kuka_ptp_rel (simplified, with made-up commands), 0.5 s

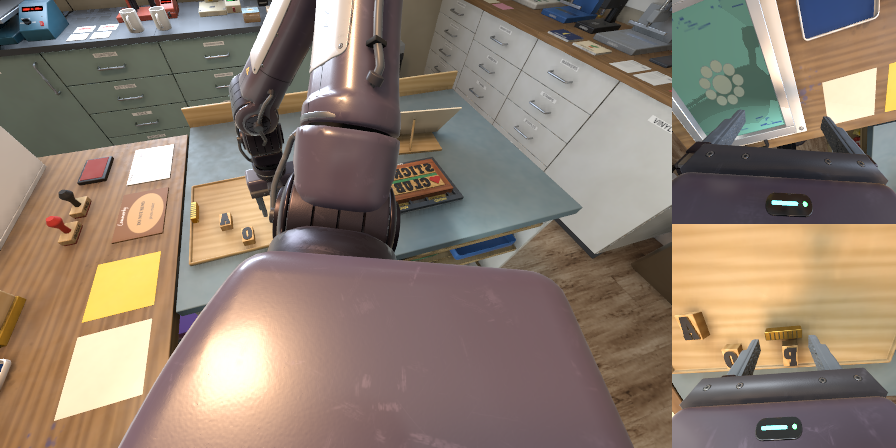R joints 6 136 -53 128 -30 15 -2, 238 -492 914, 0 0 -100, -92 -39 0, 69. L joints 121 18 -115 90 -76 29 160, 507 70 1037, 0 0 -100, 0 -100 0, 110. Torso joints 722. Base. Head -85 53. Camera 61 -76 1424, 5 -59 -80, -100 -9 0

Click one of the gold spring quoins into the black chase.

R: PTP_REL {A1 -1.99, A2 -3.70, A3 -0.19, A4 -1.31, A5 0.56, A6 -3.09, A7 -0.35}
L: PTP_REL {A1 0.01, A2 0.05, A3 0.01, A4 0.06, A5 0.00, A6 -0.02, A7 0.02}
